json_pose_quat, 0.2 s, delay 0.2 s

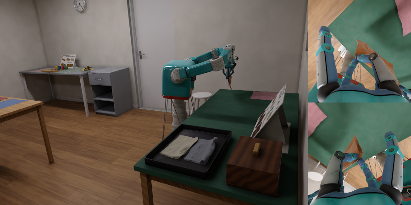R 436 -54 211, 1 0 -100, -99 10 -1, 0, tips 0 -14 120, 75 0 122, 0 -1 118, -76 0 122. L 462 168 212, 0 -1 -100, 100 -9 0, 0, tips 0 0 118, 83 0 119, 0 -8 121, -76 0 122. Base. Camera 381 -2120 635, -27 92 -29, 96 26 -8
{"right": {"position": [0.436, -0.054, 0.211], "rotation": [0.002, -0.669, 0.743, -0.004], "gripper": 0.000, "thumb": [0.000, -0.014, 0.120], "index": [0.075, 0.000, 0.122], "middle": [0.000, -0.001, 0.118], "ring": [-0.076, 0.000, 0.122]}, "left": {"position": [0.462, 0.168, 0.212], "rotation": [0.002, 0.737, 0.676, -0.003], "gripper": 0.000, "thumb": [0.000, 0.000, 0.118], "index": [0.083, 0.000, 0.119], "middle": [0.000, -0.008, 0.121], "ring": [-0.076, 0.000, 0.122]}, "base": [0.000, 0.000, 0.000]}

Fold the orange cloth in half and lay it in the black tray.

{"right": {"position": [0.437, -0.055, 0.210], "rotation": [0.001, -0.669, 0.743, -0.004], "thumb": [0.000, 0.010, 0.102], "middle": [0.000, -0.030, 0.086]}, "left": {"position": [0.463, 0.167, 0.212], "rotation": [0.001, 0.737, 0.676, -0.003], "thumb": [0.000, -0.021, 0.099], "middle": [0.000, 0.027, 0.085]}, "base": [0.000, 0.005, -0.101]}
